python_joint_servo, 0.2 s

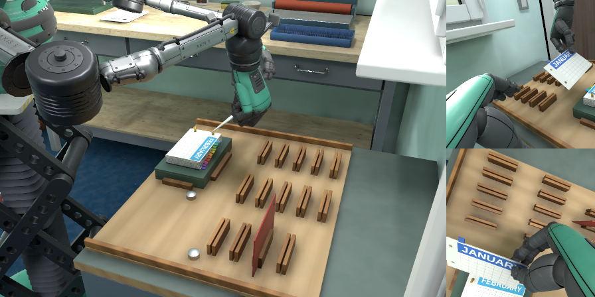R joints 70 39 -64 83 74 -92 80, 522 -145 166, -41 49 -77, 64 -45 -62, 0, tips 15 42 124, 23 53 125, 6 53 125, -10 43 56, -22 42 51. L joints 62 39 -67 57 141 -60 -64, 573 129 137, -14 -61 -78, -55 71 -45, 96, tips 15 12 123, 21 -106 124, 4 -106 125, -13 -107 122, -28 -104 102. Torso joints 324. Base. Camera 446 -974 580, 5 86 -52, 100 -6 0
right.servo_j([1.217, 0.684, -1.116, 1.452, 1.293, -1.598, 1.394])
right.gripper.move(0.000)
right.move_thumb(0.015, 0.042, 0.124)
right.move_index(0.023, 0.053, 0.125)
right.move_middle(0.006, 0.053, 0.125)
right.move_ring(-0.010, 0.043, 0.056)
right.move_little(-0.022, 0.042, 0.051)
left.servo_j([1.079, 0.678, -1.174, 0.989, 2.467, -1.041, -1.110])
left.gripper.move(0.096)
left.move_thumb(0.015, 0.012, 0.123)
left.move_index(0.021, -0.106, 0.124)
left.move_middle(0.004, -0.106, 0.125)
left.move_ring(-0.013, -0.107, 0.122)
left.move_little(-0.028, -0.104, 0.102)
torso.move(0.324)
base.move(0.000, 0.000, 0.000)

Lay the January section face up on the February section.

right.servo_j([1.190, 0.655, -1.096, 1.348, 1.429, -1.709, 1.377])
right.move_thumb(0.017, 0.063, 0.115)
right.move_index(0.021, 0.041, 0.121)
right.move_middle(0.005, 0.044, 0.119)
right.move_ring(-0.010, 0.042, 0.056)
